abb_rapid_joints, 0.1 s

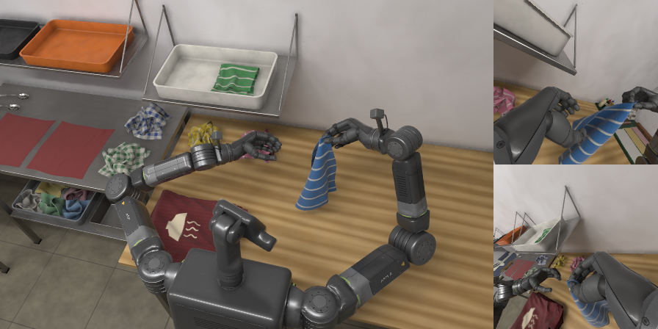R joints 98 42 -23 90 101 -91 68, 510 -168 385, -23 85 -47, 97 18 -14, 0, tips 16 44 122, 22 56 125, 4 56 125, -13 52 122, -27 54 109. L joints 101 47 -64 119 70 -39 109, 511 -9 298, -4 -96 -26, -100 4 0, 37, tips 15 -21 124, 21 -73 125, 4 -73 126, -13 -73 122, -28 -75 109. Torso joints 137. Base. Camera -301 -256 1293, 58 25 -78, 27 -96 -10
T_ROB_R: MoveAbsJ [97.6,42.2,-23.4,90.4,101.4,-91.2,68.2], vmax, fine, tool0;
T_ROB_R: g_MoveTo 0.0;
T_ROB_R: Set_thumb [15.6,43.7,121.9];
T_ROB_R: Set_index [21.6,55.7,124.7];
T_ROB_R: Set_middle [4.4,55.6,124.7];
T_ROB_R: Set_ring [-12.7,51.6,121.8];
T_ROB_R: Set_little [-27.5,53.7,109.4];
T_ROB_L: MoveAbsJ [101.1,46.7,-63.7,118.7,70.1,-39.0,109.3], vmax, fine, tool0;
T_ROB_L: g_MoveTo 36.7;
T_ROB_L: Set_thumb [14.8,-21.1,124.3];
T_ROB_L: Set_index [21.3,-72.6,125.3];
T_ROB_L: Set_middle [3.9,-73.1,125.8];
T_ROB_L: Set_ring [-12.8,-73.1,121.7];
T_ROB_L: Set_little [-27.8,-75.0,109.5];
Set_torso [137.0];
Set_base [0.0,0.0,0.0];

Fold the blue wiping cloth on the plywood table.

T_ROB_R: MoveAbsJ [100.4,42.2,-23.7,85.9,102.4,-95.7,59.2], vmax, fine, tool0;
T_ROB_R: Set_thumb [16.9,57.3,115.9];
T_ROB_R: Set_index [20.5,45.6,120.6];
T_ROB_R: Set_middle [4.6,51.0,122.7];
T_ROB_R: Set_little [-27.1,54.4,109.4];
T_ROB_L: MoveAbsJ [101.3,46.3,-66.3,120.6,65.3,-41.9,111.6], vmax, fine, tool0;
T_ROB_L: Set_thumb [14.6,-21.6,124.4];
T_ROB_L: Set_index [21.2,-71.9,125.3];
T_ROB_L: Set_middle [4.0,-73.2,125.7];
T_ROB_L: Set_ring [-12.8,-72.4,121.7];
T_ROB_L: Set_little [-27.8,-75.2,109.5];
Set_base [0.1,0.2,0.0];
